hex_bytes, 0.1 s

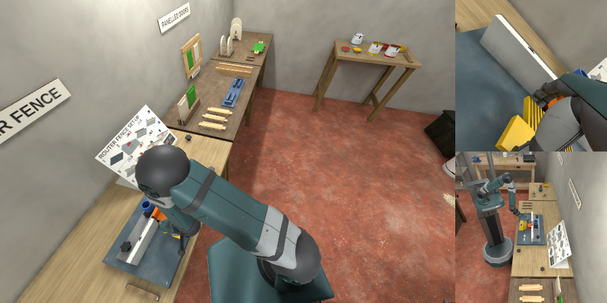R -240 847 218, 1 100 7, -96 -1 29, 82, tips 16 -1 124, 21 96 125, 4 96 126. Base. Camera 925, 0 78 62, 100 0 0

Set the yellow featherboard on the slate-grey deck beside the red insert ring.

7FC7FE8308008008004D8800800800800800800800800800800800800
